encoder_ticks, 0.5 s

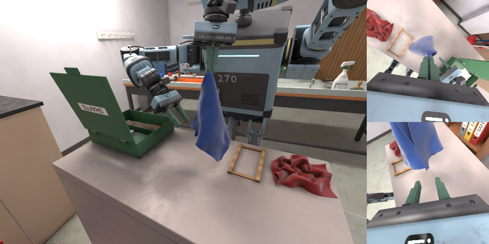R joints 118 58 -106 120 106 -30 -28, 467 -113 153, 18 74 -64, 97 -24 0, 36. L joints 148 12 -95 95 107 -88 108, 465 -7 339, 25 1 -97, 42 -90 10, 3. Torso joints 419. Base. Camera 943 169 420, -78 -45 -44, -48 88 -5
3396,2705,844,3408,3257,1702,1730,36,3732,2182,963,3128,3269,1052,3273,3,419,0,0,2048

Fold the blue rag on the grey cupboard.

3425,2643,812,3412,3113,1748,1935,32,3732,2182,963,3128,3269,1052,3273,5,419,0,0,2048
